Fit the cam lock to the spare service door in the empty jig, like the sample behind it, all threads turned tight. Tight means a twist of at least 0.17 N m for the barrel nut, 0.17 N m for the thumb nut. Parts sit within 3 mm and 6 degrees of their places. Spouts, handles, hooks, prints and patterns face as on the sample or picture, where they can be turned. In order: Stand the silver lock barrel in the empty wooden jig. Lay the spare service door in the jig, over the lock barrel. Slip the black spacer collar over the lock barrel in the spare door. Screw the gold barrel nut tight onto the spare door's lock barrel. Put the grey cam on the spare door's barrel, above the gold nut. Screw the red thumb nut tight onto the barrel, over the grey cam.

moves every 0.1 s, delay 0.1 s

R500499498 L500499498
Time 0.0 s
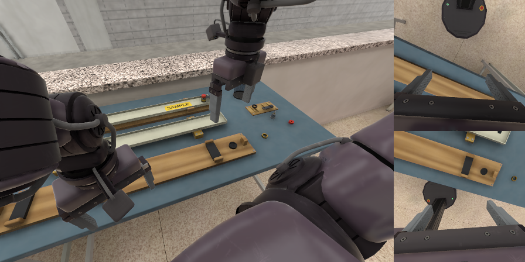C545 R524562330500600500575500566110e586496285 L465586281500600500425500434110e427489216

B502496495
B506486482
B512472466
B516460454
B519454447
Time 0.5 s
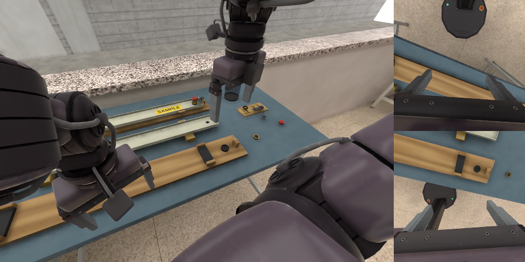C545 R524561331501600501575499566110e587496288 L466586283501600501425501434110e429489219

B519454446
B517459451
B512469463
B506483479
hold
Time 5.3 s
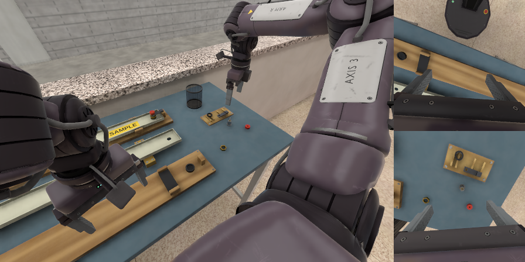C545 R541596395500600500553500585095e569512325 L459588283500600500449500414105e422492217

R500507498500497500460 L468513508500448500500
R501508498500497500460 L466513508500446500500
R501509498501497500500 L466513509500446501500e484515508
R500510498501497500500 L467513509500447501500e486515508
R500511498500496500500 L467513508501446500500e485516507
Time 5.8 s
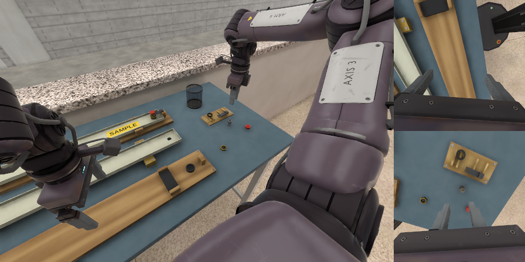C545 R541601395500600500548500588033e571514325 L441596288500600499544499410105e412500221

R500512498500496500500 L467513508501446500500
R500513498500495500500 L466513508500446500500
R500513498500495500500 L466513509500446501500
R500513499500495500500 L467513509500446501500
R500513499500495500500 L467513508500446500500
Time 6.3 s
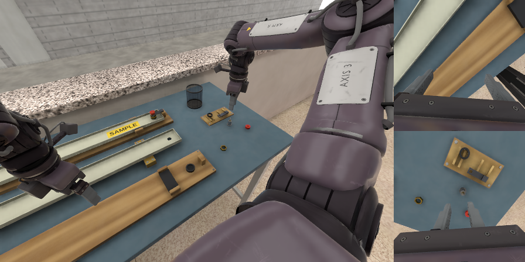C545 R541608395500600500540500592033e571517327 L423603294500600500600500492105e403511224

R500513498500496500500 L467513508501447500500e490519507
R500511497501496500500 L466514508501447501500e492518508
R501510497501496500500 L467513508500446501500e493520510
R501509498500496500500 L467513509500446500500e493521511
R500509499500497500500 L467513509500446500500e494521511
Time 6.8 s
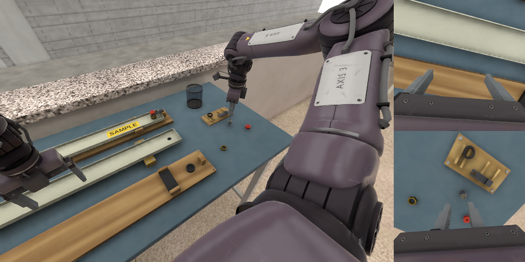C545 R542615395500600500532500595033e571520329 L404611299500600500558500581105e398521227

R499507499500497500500 L466513509500446500500e496521512
R500506498 L468513508500447501500e498521513
R501504498500498500500 L471511507500451501500e501517514
R501504498 L476509506501458500500e504509513
R501503498501499500500 L483506504501470500500
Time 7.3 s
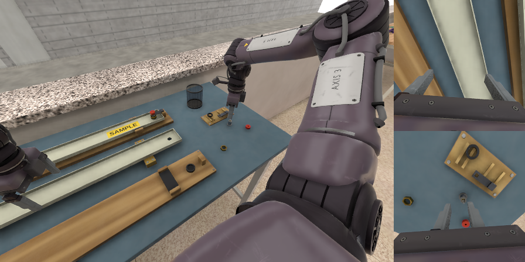C545 R542619395500600499528501596033e571521329 L387618304500600500465501594105e397530232

R500501498 L489504502500482500500
L494502499500492501500
hold
R500499498
hold
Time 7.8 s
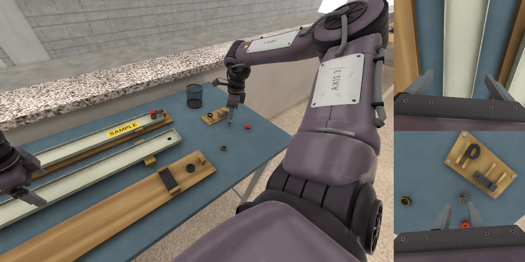C545 R542620395500600500527500596033e571521329 L383620305500600500444500583105e397532233

hold
hold
hold
L501499497
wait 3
R502503501
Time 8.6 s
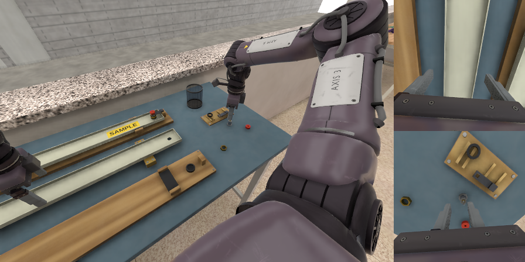C545 R542620395500600500527500596033e571521329 L383620305500600500444500583105e397532233

R504509503500499500500
R504512503500498500500
R503512502500498500500
R502512500500498500500
R501512498500498500500
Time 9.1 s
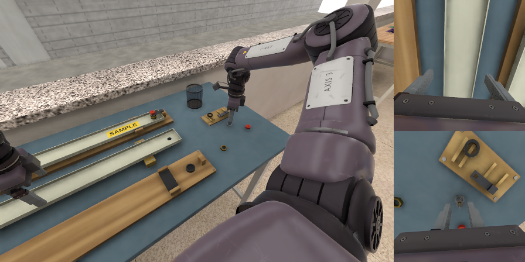C545 R543627397500600500524500597033e570524332 L383620305500600500444500583105e397532233

R500511498
R499511498
R499510499
R500509499501499500467
R501504498
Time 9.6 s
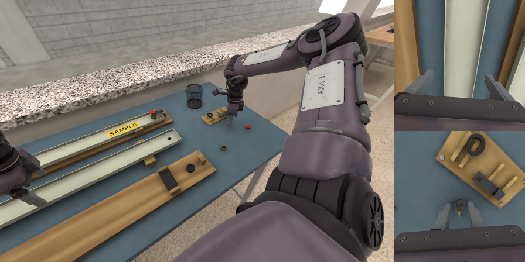C545 R543633397500600500523500597033e569527333 L383620305500600500444500583105e397532233

R501500497500500500500
hold
R501499498
hold
hold
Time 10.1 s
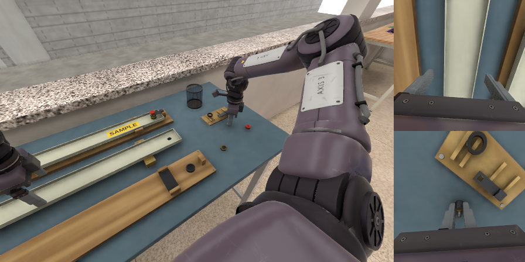C545 R543634397500600500523500597014e569528334 L383620305500600500444500583105e397532233

hold
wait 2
R500489498
R500478498
R499466498
R498461495500499500500
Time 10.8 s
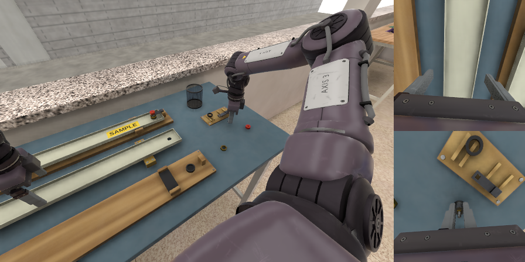C545 R543628397500600500523500597014e570526332 L383620305500600500444500583105e397532233

R492466486500496500500
R484477476500494500500
R478487468500492500500
R474493463500490500500
R472496459500487500500
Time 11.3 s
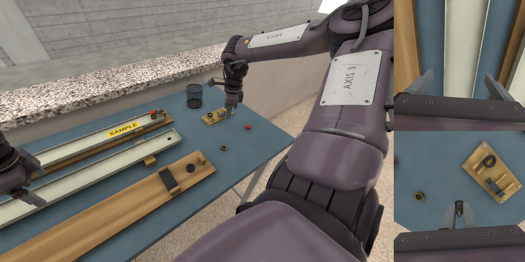C545 R535615386500600500512500599014e574518326 L383620305500600500444500583105e397532233

R470497456500484500500
R469497455499482500500
R469497456499481500500
R469498456500480500500
R469498456500480500500
